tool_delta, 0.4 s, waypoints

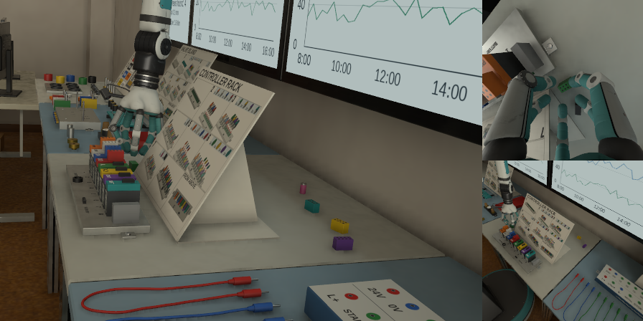R -226 327 1356, -9 98 -15, 91 15 39, 46, tips 0 -31 146, 29 -9 147, 18 25 147, -18 25 147, -29 -9 147. Base. Camera 1160, 2 24 97, 100 -9 0

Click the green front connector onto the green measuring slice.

R506506531498497499499t500500500i499500500m500500500r500500500l501500500 B500500500
